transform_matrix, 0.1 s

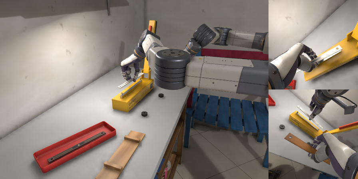R 501 -54 134, 0 0 -100, 100 3 0, 23, tips 15 26 124, 24 63 125, 6 63 125, -9 40 59, -20 39 54. L 701 30 121, 0 0 -100, -100 -4 0, 13, tips 15 -30 124, 24 -57 126, 7 -59 125, -10 -40 59, -21 -38 54. Base. Camera 225 806 475, 46 -78 -41, -87 -50 -3
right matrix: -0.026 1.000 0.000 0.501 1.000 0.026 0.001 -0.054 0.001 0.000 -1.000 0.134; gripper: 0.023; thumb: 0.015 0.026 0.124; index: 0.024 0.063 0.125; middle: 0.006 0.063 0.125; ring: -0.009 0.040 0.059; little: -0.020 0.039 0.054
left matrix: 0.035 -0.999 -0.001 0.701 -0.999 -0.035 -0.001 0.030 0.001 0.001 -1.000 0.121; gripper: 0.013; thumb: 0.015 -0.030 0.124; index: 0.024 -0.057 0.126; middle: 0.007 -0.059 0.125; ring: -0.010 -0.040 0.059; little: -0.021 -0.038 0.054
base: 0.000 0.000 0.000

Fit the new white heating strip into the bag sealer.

right matrix: -0.026 1.000 0.000 0.500 1.000 0.026 0.001 -0.054 0.001 0.000 -1.000 0.134; gripper: 0.008; thumb: 0.016 0.045 0.118; index: 0.022 0.052 0.122; middle: 0.006 0.054 0.121; ring: -0.010 0.040 0.058; little: -0.020 0.038 0.055
left matrix: 0.033 -0.999 0.006 0.703 -0.999 -0.033 -0.007 0.028 0.007 -0.006 -1.000 0.109; gripper: 0.000; thumb: 0.017 -0.051 0.118; index: 0.022 -0.047 0.122; middle: 0.006 -0.049 0.121; little: -0.020 -0.039 0.054
